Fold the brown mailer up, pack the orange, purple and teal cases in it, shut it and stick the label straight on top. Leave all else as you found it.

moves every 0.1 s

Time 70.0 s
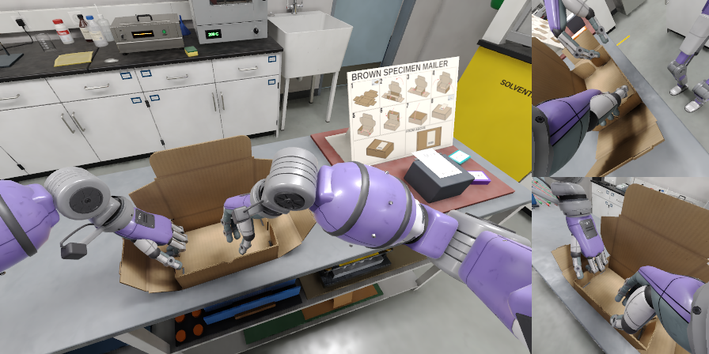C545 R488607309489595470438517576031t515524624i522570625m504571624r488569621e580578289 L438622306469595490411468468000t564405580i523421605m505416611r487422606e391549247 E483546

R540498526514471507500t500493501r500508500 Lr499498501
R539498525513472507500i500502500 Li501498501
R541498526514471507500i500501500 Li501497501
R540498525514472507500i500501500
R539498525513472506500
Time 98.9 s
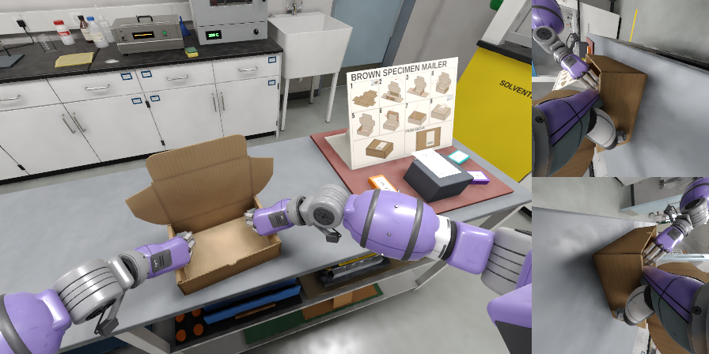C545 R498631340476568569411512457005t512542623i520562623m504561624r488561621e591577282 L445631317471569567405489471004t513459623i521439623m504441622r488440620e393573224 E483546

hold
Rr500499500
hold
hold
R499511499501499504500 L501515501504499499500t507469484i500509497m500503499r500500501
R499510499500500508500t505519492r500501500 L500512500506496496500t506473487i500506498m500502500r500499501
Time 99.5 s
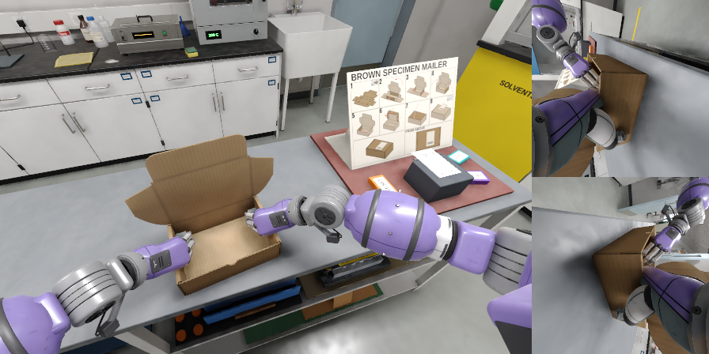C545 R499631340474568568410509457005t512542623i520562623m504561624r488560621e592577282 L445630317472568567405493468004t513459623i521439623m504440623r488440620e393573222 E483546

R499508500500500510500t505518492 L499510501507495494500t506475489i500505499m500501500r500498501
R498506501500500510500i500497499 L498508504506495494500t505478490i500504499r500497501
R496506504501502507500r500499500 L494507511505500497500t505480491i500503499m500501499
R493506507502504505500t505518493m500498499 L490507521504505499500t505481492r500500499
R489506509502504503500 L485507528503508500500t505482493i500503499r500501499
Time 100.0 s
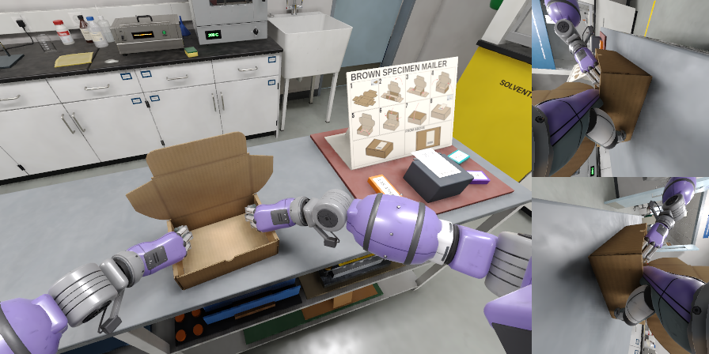C545 R497631342473567569406499465005t513541623i520561623m504561624r487562621e592577281 L443630321477567570406503466005t513458622i521438623m504438623r488437621e393574221 E483546

R487506509502505502500 L484507527502508501500t504483493
R490506505t503518493i500499500r500499500 L487507518502506501500
hold
L497507503t504484493i499503499
Lt503484493
hold
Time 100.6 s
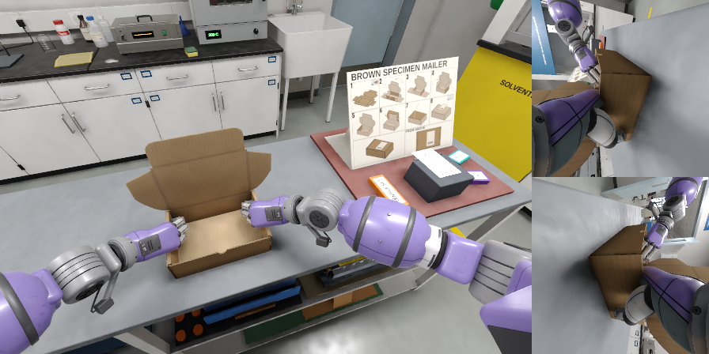C545 R495630345477566571405499470005t514541623i520561623m504561624r487562622e588582279 L440630327480567572404502472005t513457623i521437623m504437624r487437621e390567230 E483546

B500497500
B500493500
B500488500
B500483500
Ri500498499 B500477500
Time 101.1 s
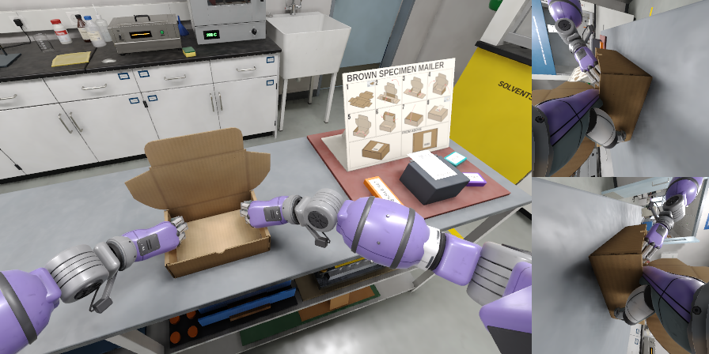C545 R495630345477567571404499470005t514542623i520562623m504562624r487562622e587582278 L439630327481567572404502472005t513458623i520438623m504438623r487437621e390566230 E483546

Rt502517493 Li500502500 B500473499
B500470499
B500468500
Li500503499 B500465500
Lt503484493 B500464500
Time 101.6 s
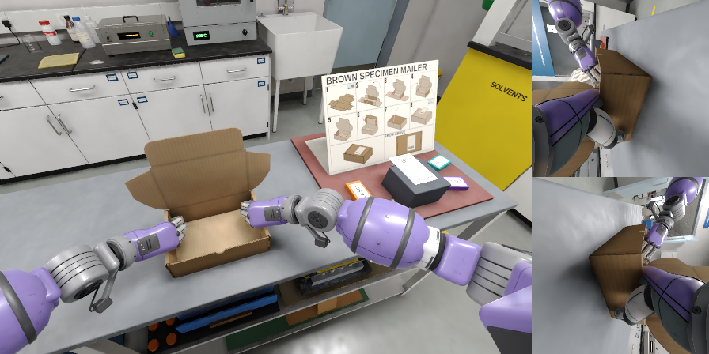C545 R495631345477567571404499471005t513542623i520562623m504562624r487562622e586582278 L439630327481567572404502472005t513458623i521438623m504438623r487437621e389566230 E483546

Lr500501500 B499463500
B499463500
B500463500
B500464500
B500467500
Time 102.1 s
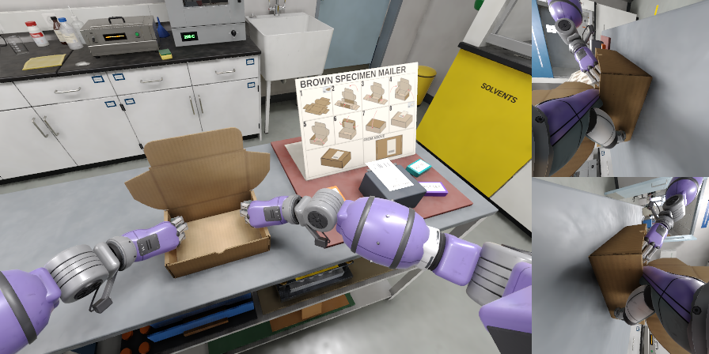C545 R495631344477567571404499471005t513542623i520562623m504562624r487562622e586582278 L439630327481567572404502472005t513458623i521438623m504438623r487437621e388566229 E483546

B500470500
B500473500
B500477500
Rt502517493 B500481500
B500486500
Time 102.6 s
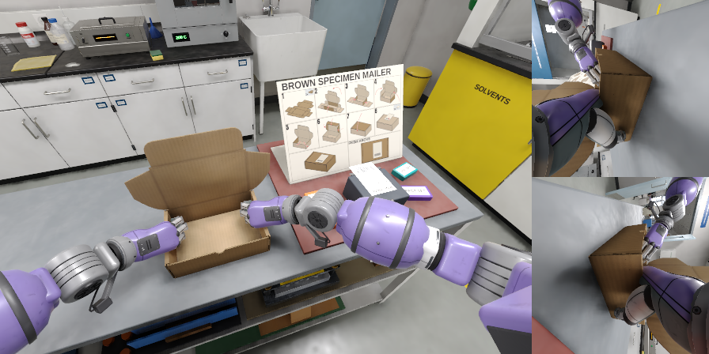C545 R495631344477567571404499471005t513542623i520562623m504562624r487562622e587582278 L439630327481567572404502472005t513458623i521438623m504438623r487437621e389566230 E483546

Rr501498499 B500491500
hold
hold
Rr500497499 Lm500502500
Lt503484493
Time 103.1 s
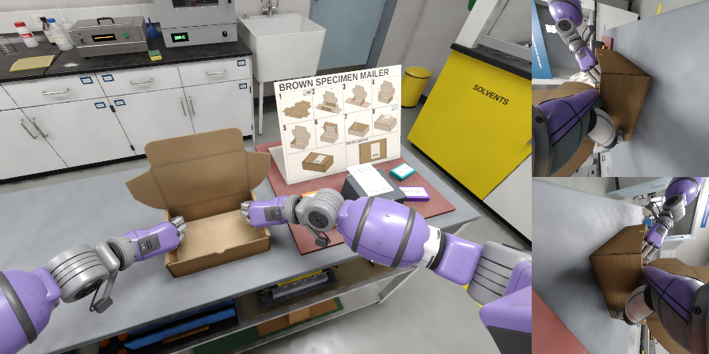C545 R495630345477567571405499470005t513542623i520562623m504562624r488562621e588582279 L439630327481567572404502472005t513458623i521438623m504437624r487437621e391566230 E483546

hold
hold
R500501501500500500500 L500501501500500500500
hold
Ri500496499m501495498r500496498 Lt503483493i500504499m500504499
hold
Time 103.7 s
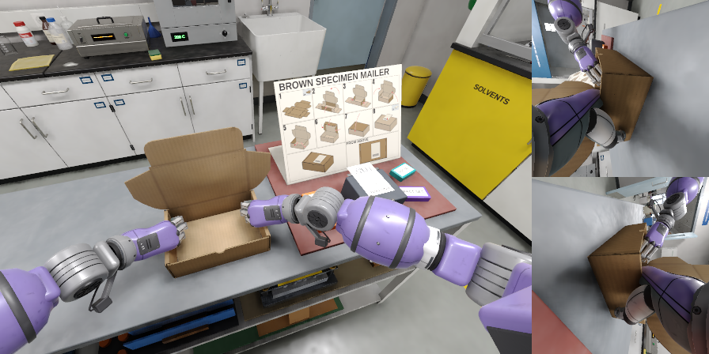C545 R495630344478568570404499471005t513543623i520563623m504563625r488563621e588582278 L439630327480568571404502471005t513457622i521437624m504437624r487437621e390566230 E483546

hold
R500500500500500500500t501517493r501497499 L500500500500500500500m501505498
Rm500495499
Lt502484493i500505498
Rt501516493
Rt501514494m500495498r500497499 Lt502486495i500505499
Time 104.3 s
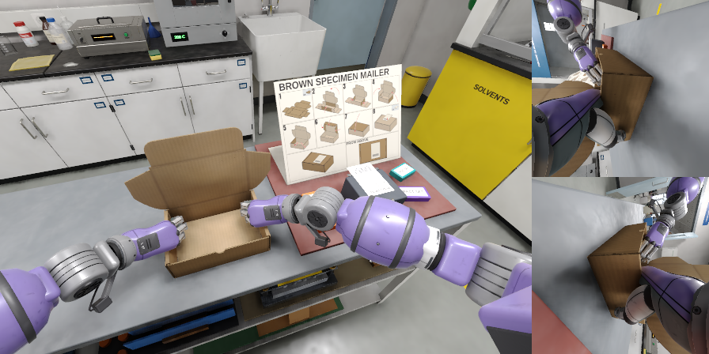C545 R495630344479568571404500472005t513543623i521562623m505563625r488563621e588582278 L439630327480568571404502471005t513457623i521437623m505437624r487436621e390566230 E483546

Rt500506498i500499500m500498499r500499500 Lt501494498i500502500m500502500r500501500
Rt500499500i500501500m500501500r500501500 Lt500501500i500499500m500499500r500499500
Rt500499500
R500501500t500499500i500502500m500502500r500502500 Lt500501500i500498500m500498500r500498500
Rt500498500i500503500m500503500r500503500 Lt500502500i500497500m500498500r500497500
Rt500498500i500503500m500503500r500503500 Lm500498500r500498500
Rt500498499i500501500r500501500 Li500499500r500501500
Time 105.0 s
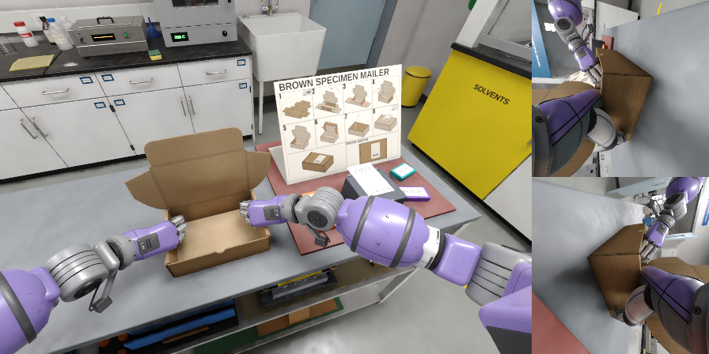C545 R495630344479568571404499471012t513539623i521566624m505566625r488566621e588582278 L439630327480568571404502471012t513460623i521434624m505434625r487433621e390566230 E483546

Rt500495500m500499500r500499500 Lt501507500m500501500r500501500
Rt501491501i500501501 Lt502509501i500500501
R500500500t501490501i500502501m499500500r500501500 L500500500t502510501i500499501m500500501r500499500
R501490495496498500500t501487501i500508501m500506500r500507500 L502490496496501498500t501512501i500493501m500494500r500493500
R502477490490498498500t501487500i500510501m500509500r499510500 L504477491490501496500t501513501i500490501m500490501r500490500
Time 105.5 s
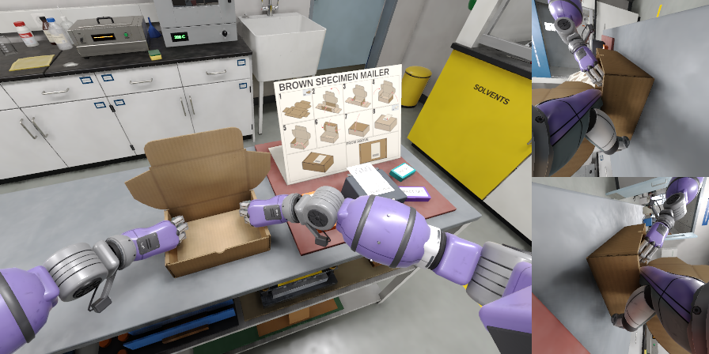C545 R495629344478569569404499471025t514528624i521569625m504567625r488568621e588581279 L439628326481570569404502471024t515471624i521432625m505433625r487433622e389563230 E483546

R502468487486498497500i500507501m500508500 L505469488487501496500i500493500
R503467486485498496500t501498500i500499500m500501500r500501500 L505469486485500496500t500502500i500501500m500499500r500499500
R509471489485498496500t500496500i500501500m500504500r500503500 L502470485486500495500t500504500i500499500m500497500r500497500
R517477493486499497500t500491500i500507500m500509500r500508500 L497472486488501495500t500509500i500492501m499492500r500492500
R530487500489500497500t500485500i500514500m500515500r500515500 L491475486492501497500t500510500i500491500m499490500r500491500
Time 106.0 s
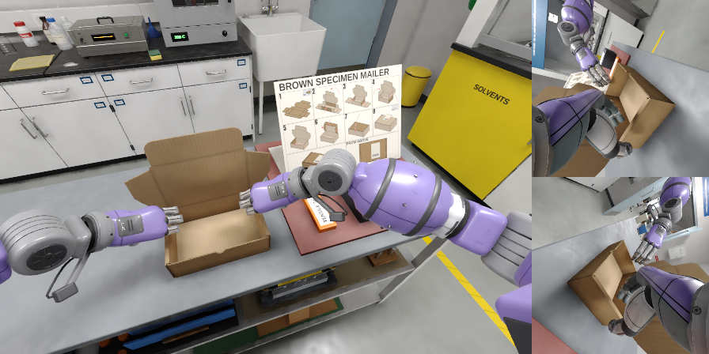C545 R500614337481586548405497468044t515517624i521577625m504577625r487577621e593572285 L440613318488585551404503471044t515482625i521424625m504424626r487423622e383545233 E483546

R543495507491501496500t500486500i500513500m500513500r500513500 L485477485497501497500
R551502510493502496500 L480481484
R555504512493502497500 L477482485500501498500i500499500
R556505512493501497500r500501500 L477483485500502498500
R556505513494501497500 L476483486
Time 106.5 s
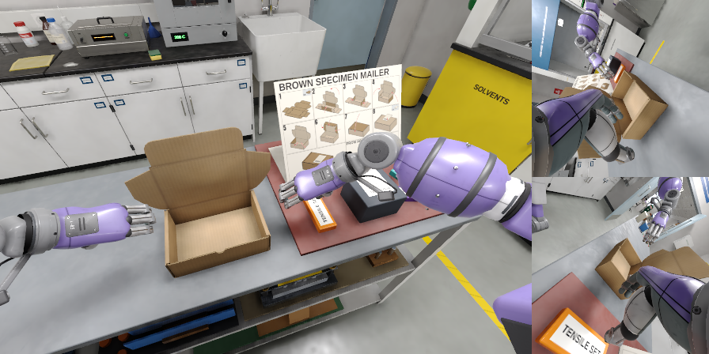C545 R527614341488593536404499471071t515503624i521589625m504590625r487590621e604561281 L430602310492586550404506473058t515489624i521417625m504417625r487417622e379538219 E483546

R537503508496501498500 L484489490500501499500
R516501503
L499500500
hold
hold
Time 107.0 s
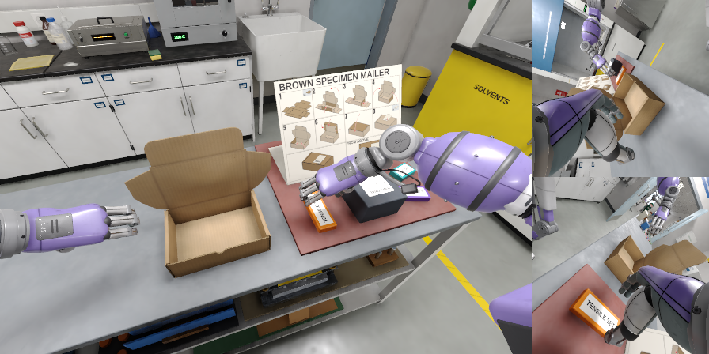C545 R537615343490594533404499472071t515503624i521589625m504590625r487590622e607559279 L426599308493586550404507474058t515490624i521417625m504417625r487417622e378537215 E483546

hold
L500500500
L500499499
hold
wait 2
R500512501t500506500i500496500m500496500r500495500
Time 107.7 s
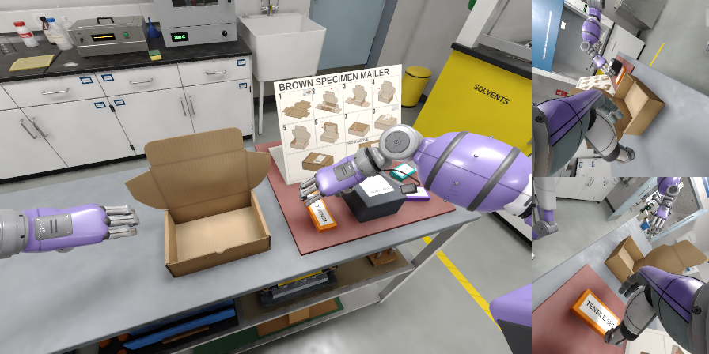C545 R537615343490594533404499472071t515503624i521589625m504590625r487590622e607559279 L426599307493586550404507474058t515490624i521417625m504417625r487417622e378537215 E483546

R500523501i500495500m500495500
R500527501t500506500i500495500m500495500r500495500
R501527501500500499500t500507500i500494500m500493500r500493500
R501523501t500511500i500489500m500489500r500489500
R500519500t500511500i500488500m500488500r500489500
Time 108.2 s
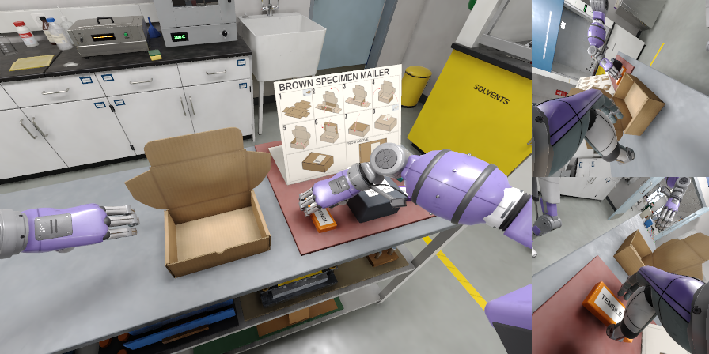C545 R537628344490594533404500472052t515513624i521580625m504580625r487580622e603565279 L426599307493586550404507474058t515490624i521417625m504417625r487417622e378537215 E483546

R500511500t500503500i500498500m500499500r500495500
Rt501506499i500499499m500502499
Rt502512498i500497499m500501499
Rt502513498i500495499m500498499r500499500
Rt501514498i500492499m500495499r500498500
Ri500491499
Rr500497500
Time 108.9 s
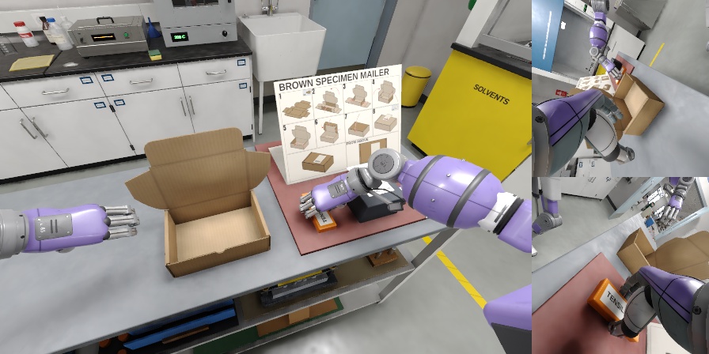C545 R537630344490594533404500472045t515517624i521577625m504578625r487575622e603566279 L426599307493586550404507474058t515490624i521417625m504417625r487417622e378537215 E483546

Rm500496500
R500498499
R500483499
R499464500
R497450500
R493445499
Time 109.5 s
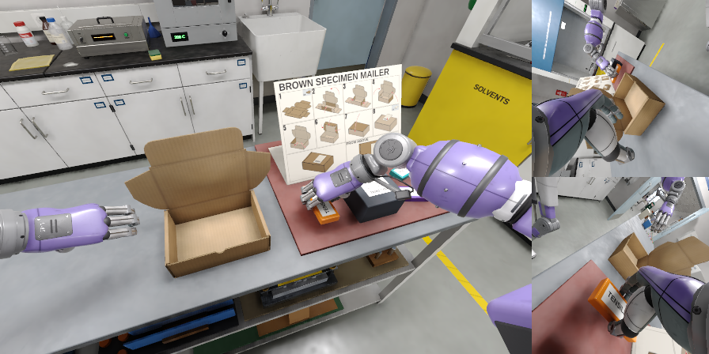C545 R536617344491594533404500472045t515517624i521577625m504577625r487574622e606561280 L426599307493586550404507474058t515490624i521417625m504417625r487417622e378537215 E483546

R482451496e503483509
R470462493
R454478488499499500500
R442490485
R436498483500499501500t501514498m500496499r501498500
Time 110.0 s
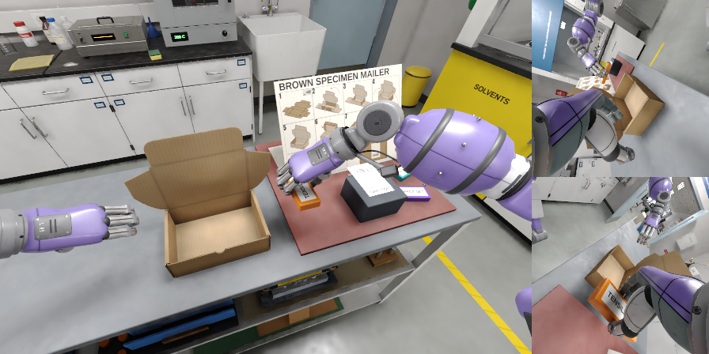C545 R517600339491594532404500471045t515517624i521577625m504577625r487574622e600560287 L426599307493586550404507474058t515490624i521417625m504417625r487417622e378536214 E483546

R435499483
R437501483
R436503483
R438509484
R438515484
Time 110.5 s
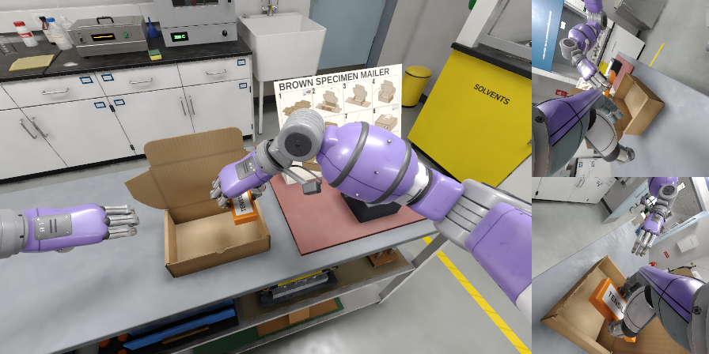C545 R483602330490594532404500471045t515517624i521577625m504577625r488573622e576571297 L426599307493586550404507474058t515490624i521417625m504417625r487417622e378536214 E483546

R442521484500499500500
R449525486
R467532491
R486539496
R498542499
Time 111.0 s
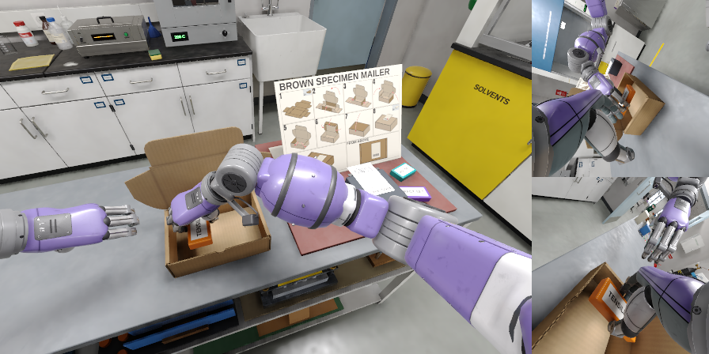C545 R461617324490594532405500470045t515517624i521577625m504577625r488573622e557579296 L426599307493586550404507474058t515490624i521417625m504417625r487417622e378536214 E483546

R501541500
R500534502
R499524504t500511499i500494500r500499500
R499513503t500504500i500498500m500499500
Rt500499500i500501500m500501500r500501500
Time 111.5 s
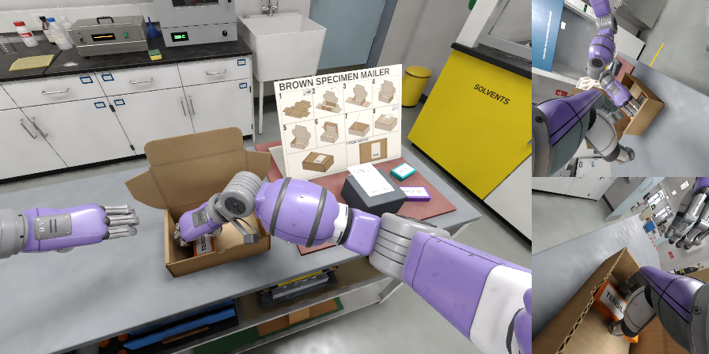C545 R460632325489594532405500470046t515516624i521577626m504577625r488572621e556584292 L426599307493586550404507474058t515490624i521417625m504417625r487417622e378536214 E483546

R501503500t500499500m500502500r500502500
Rt500499500i500502500m500503500r500503501
Rt500498500i500503500m500503500r500504501
Rt500495500i500505500m500504500r500509501
Rr500515501
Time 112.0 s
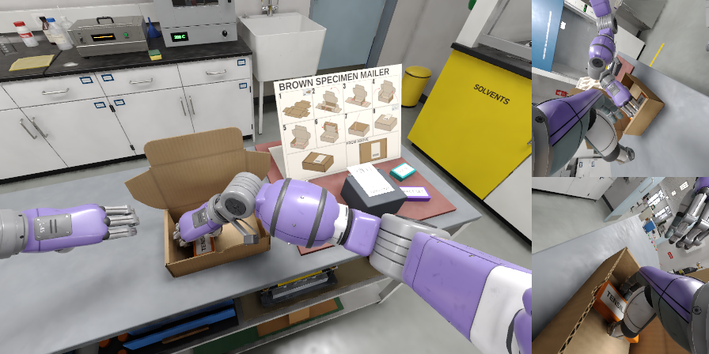C545 R460632325489594533405499470053t515513624i521581625m504581625r488574621e556584292 L426599307493586550404507474058t515490624i521417625m504417625r487417622e378537215 E483546

Rt500497500
Rm500501500r500510500
Rr500501500
R501499500r500497500
R501490500
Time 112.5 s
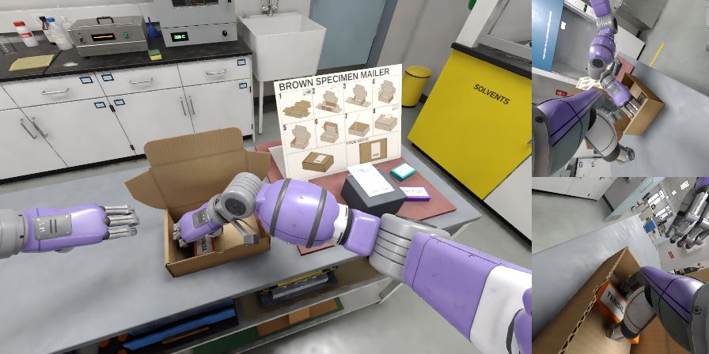C545 R461632325490594532405500470058t515510624i521583625m504583625r488587622e556584292 L426599307493586550404507474058t515490624i521417625m504417625r487417622e378536214 E483546

R500479500
R500466499
R503458498500501500500t500498500i500503500m500503500r500502500
R514458501499505500500t500494500i500506500m500506500r500506500
R527465506498510500500
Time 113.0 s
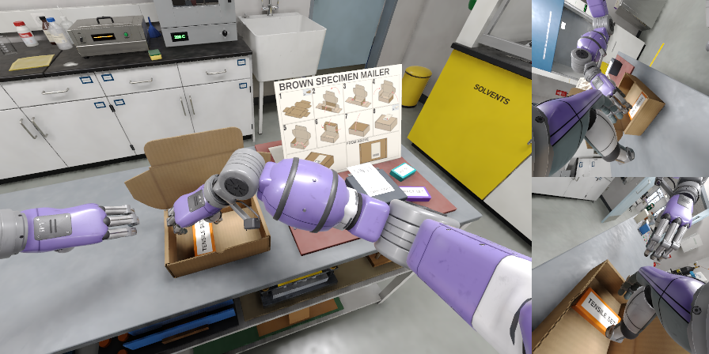C545 R463615325491594532404500473063t515508624i521586625m504586625r488587622e560579296 L426599307493586550404507474058t515490624i521417625m504417625r487417622e378536214 E483546

R543471511497517500500e536487500
R555477515496522499500
R562481517495524499500
R562484517495524500500
R563487517495524501500
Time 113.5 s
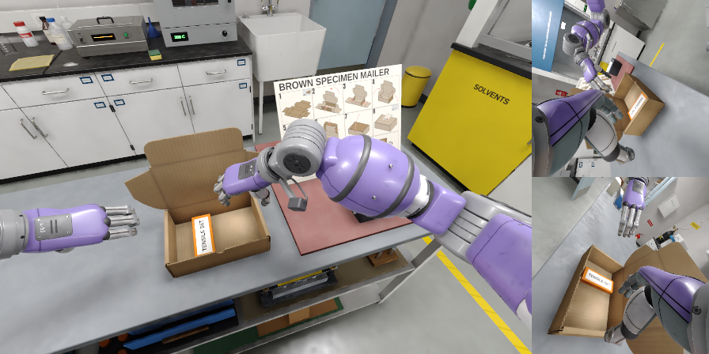C545 R492602332502596527401499511070t515504624i521589625m504589625r488590622e582572293 L426599307493586550404507474058t515490624i521417625m504417625r487417622e378537215 E483546

R562492517496523501500
R563496517496523502500
R564498517496524502500
R565500518496524502500
R566500518496524502500
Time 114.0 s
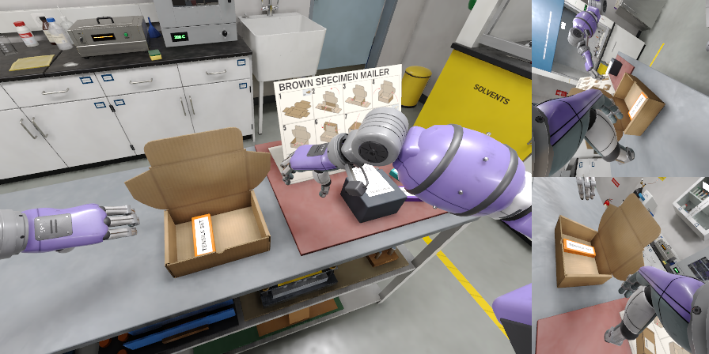C545 R527600341508598517415498553070t515504624i521589625m504589625r488590622e605560280 L426599307493586550404507474058t515490624i521417625m504417625r487417622e378537215 E483546

R566500518496524502500
R566500518497524502500
R566502518497524502500
R565505518496524502500
R565510517497524503500
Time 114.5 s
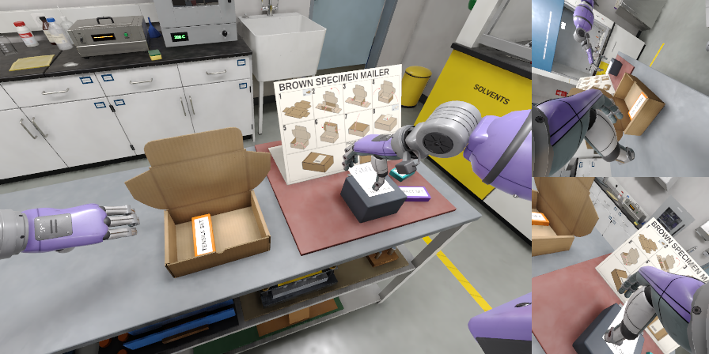C545 R562601351508599506447500585070t515504624i521589625m504589625r488590622e618542270 L426599307493586550404507474058t515490624i521417625m504417625r487417622e378537215 E483546

R563514516498524503500
R564519517499524503500
R563523516499524504500
R562525515499524504500
R557525514499523504500
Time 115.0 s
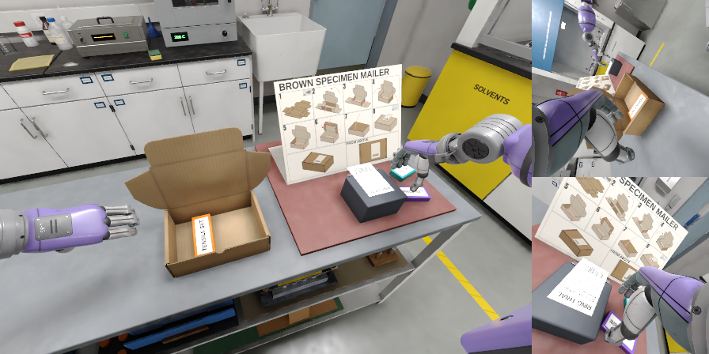C545 R596611359501600500489500599070t515504624i521589625m504589625r488590622e620537268 L426599307493586550404507474058t515490624i521417625m504417625r487417622e378537215 E483546

R535517508500514502500
R512507503500505500500
hold
hold
R500511500t500504500i500497500m500497500r500498500e498506502
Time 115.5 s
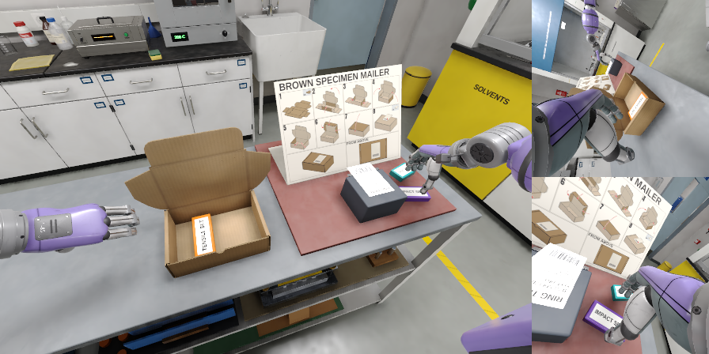C545 R605615362500600500502500600070t515504624i521589625m504589625r488590622e619542268 L426599307493586550404507474058t515490624i521417625m504417625r487417622e378537215 E483546

R501523500500501500500t500506500i500495500m500495500r500496500e496515503
R500527501i500495500m500495500r500496500e494520503
R500527500t500507500i500493500m500493500r500494500
R500522500t500511500i500489500m500489500r500490500
R500520499t500511500i500488500m500488500r500488500
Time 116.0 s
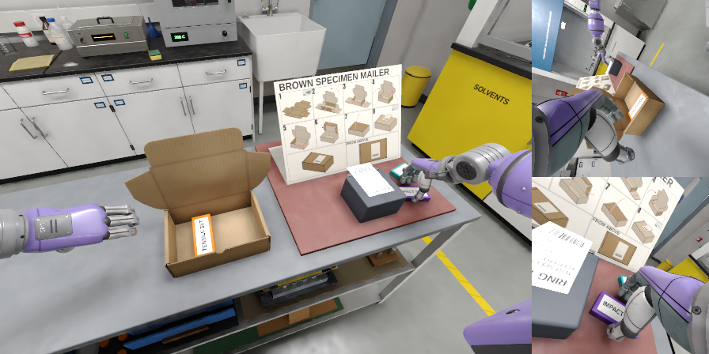C545 R605628362499600500502500600052t515513624i521580625m504580626r488583622e616551269 L426599307493586550404507474058t515490624i521417625m504417625r487417622e378537215 E483546

R500510501t500502500i500499500m500499500r500492500
Rt500505499i500498499m500500499r500494500
Rt501511498i500496499m500500499
Rt501513498i500493499m500497499r500497499
R500500500t500513498i500492499m500495499r500497499
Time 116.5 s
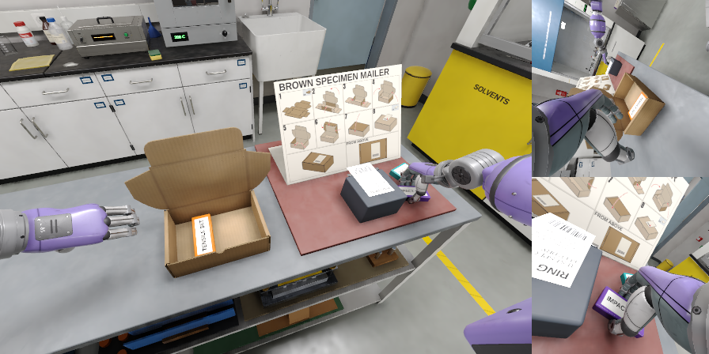C545 R605630362500600500502500600041t516519624i521575625m504576625r488574622e615553270 L426599307493586550404507474058t515490624i521417625m504417625r487417622e378537215 E483546

Rt500513498
Ri500491499
hold
R500497500
R499483499i499492499m500497500
R494468499500499500500
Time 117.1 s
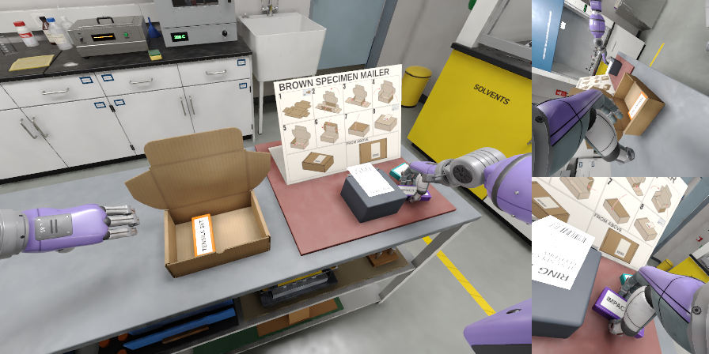C545 R605628361500600500502500600040t516519624i521574625m504575625r488574622e616551269 L426599307493586550404507474058t515490624i521417625m504417625r487417622e378537214 E483546

R480462496500491500500
R465462492500483500500
R455464488500477500500
R446467486499475501500
R441470484499474501500t503512498i501491498m501492498
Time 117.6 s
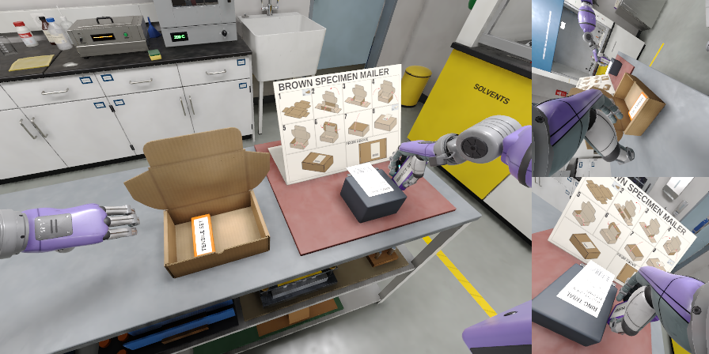C545 R587608357500600500472500596035t515522624i520568624m503577626r487574622e619536268 L426599307493586550404507474058t515490624i521417625m504417625r487417622e378537214 E483546

R442473486500474501500t501511498m501489498
R442483486499473501500i500499500m500497500
R441491486499474500500t499490502i500507502m500503501r500501500
R439496486500474500500
R461499491500484501500
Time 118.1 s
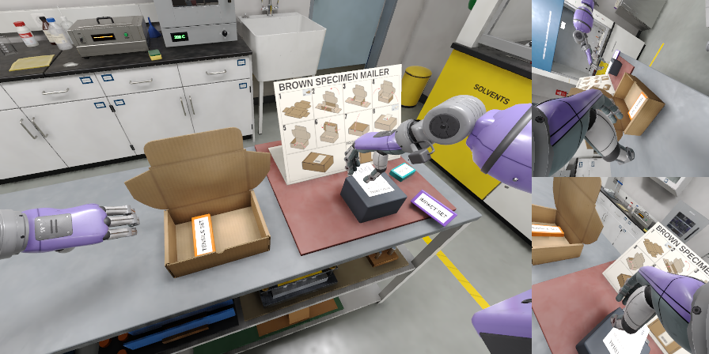C545 R555600349501600500430501572030t515526624i521571625m504571625r488572621e615547273 L426599307493586550404507474058t515490624i521417625m504417625r487417622e378537215 E483546

hold
hold
R501500500500500500500
hold
R499500500t500495500i500505500m500505500r500505500 L488500497
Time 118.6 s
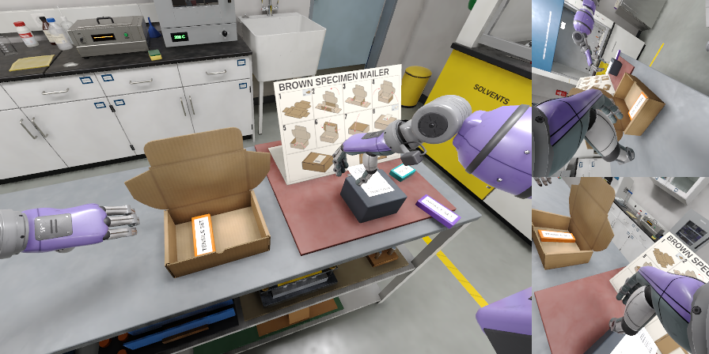C545 R551600348500600500427500568035t515522624i521572626m504572625r488573621e614549274 L426599307493586550404507474058t515490624i521417625m504417625r487417622e378537215 E483546

Rt500490500i500509500m500510500r500509500 L464500490
L445500484
L439500481
L451500485
L474500493
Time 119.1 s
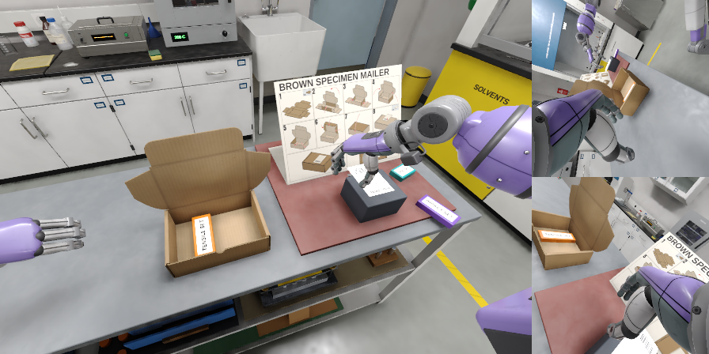C545 R551600348500600500427500568054t515512624i521581626m504582625r488582621e614549274 L401599300493586550404508474058t515490624i521417625m504417625r487417622e378535203 E483546

hold
hold
hold
B500499500
B500494500
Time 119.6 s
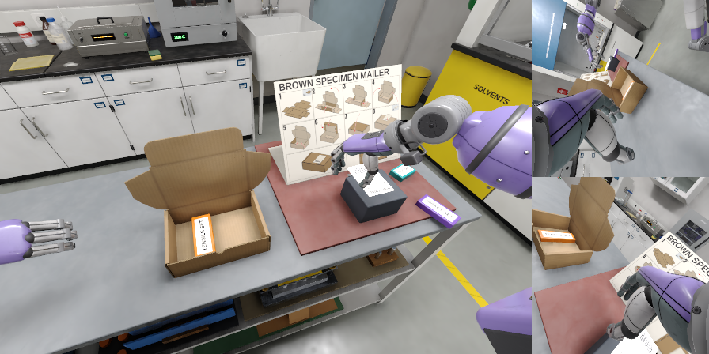C545 R551600348500600500427500568054t515512624i521581626m504582625r488582621e614549274 L400599300493586550404507474058t515490624i521417625m504417625r487417622e378535203 E483546

B500486500
B500478500
B501473500
B501469500
B501468500
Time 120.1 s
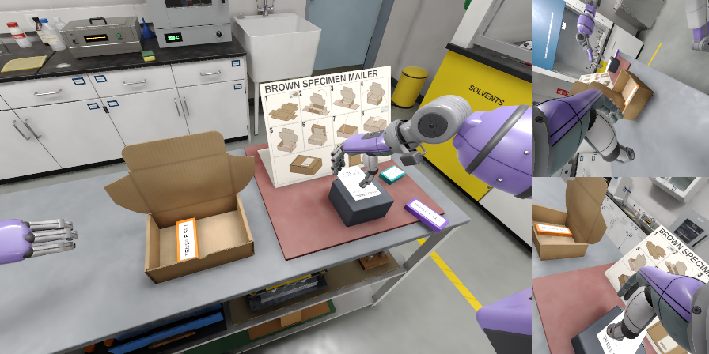C545 R551600348500600500427500568054t515512624i521581626m504582625r488582621e614549274 L400599300493586550404507474058t515490624i521417625m504417625r487417622e378535203 E483546

B500468499
B500470499
B501475500
B501482500
B500489500
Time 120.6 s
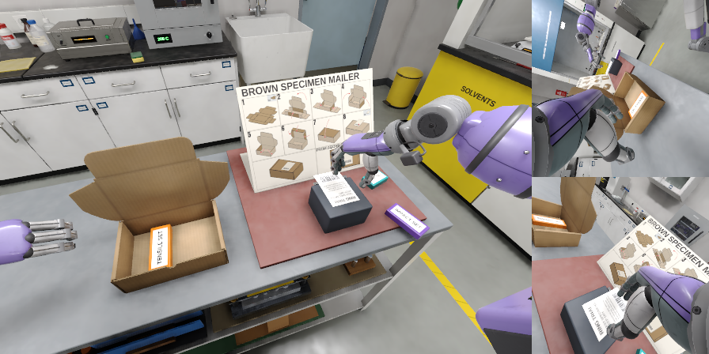C545 R551600348500600500427500568054t515512624i521581626m504582625r488582621e613549274 L399599300493586550404507474058t515490624i521417625m504417625r487417622e378535203 E483546

hold
hold
L499500499
hold
hold
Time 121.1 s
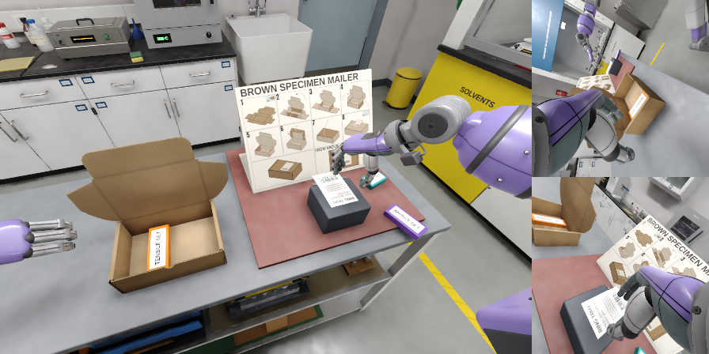C545 R551600348500600500427500568054t515512624i521581626m504582625r488582621e614549274 L400599300493586550404507474058t515490624i521417625m504417625r487417622e378535203 E483546

hold
hold
R517498494501487499500t500499500i500501500r500501500
R534496488503475499500t500494500i500507500m500506500r500507500
R542495485504470499500t500492500i500509500m500508500r500509500
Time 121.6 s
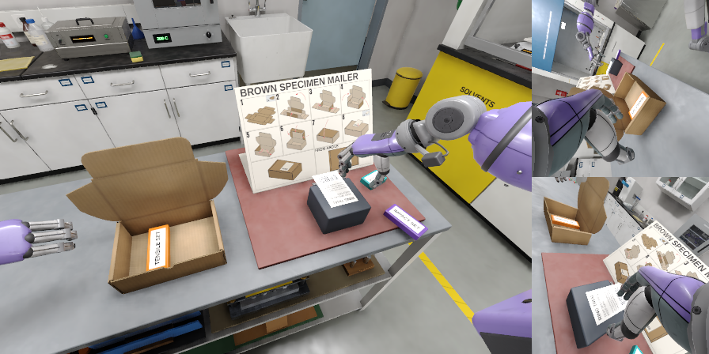C545 R558599346501600502416500554057t515511624i521583626m504583625r488583621e617544271 L400599300493586550404507474058t515490624i521417625m504417625r487417622e378535203 E483546

R543496485504470499500i500507500
R542497486504469499500
R540500487504469499500
R537507488503470499500
R534513489503469499500
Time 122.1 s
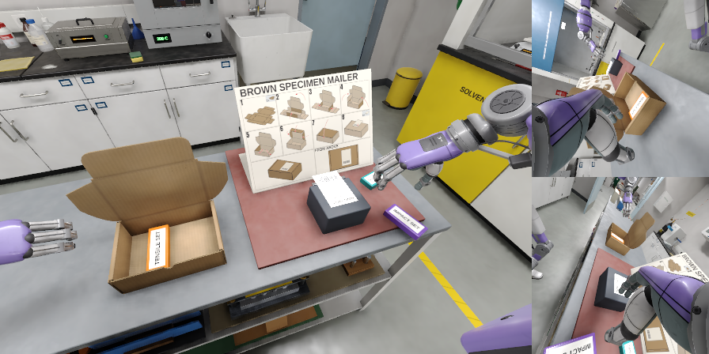C545 R580599339499599510400499501070t515504624i521590626m504590625r488591621e620535268 L400599300493586550404507474058t515490624i521417625m504417625r487417622e378535203 E483546

R528520492503469499500
R524525495504470500500
R522533496503469501500
R520535497503471500500
R511522498501482499500
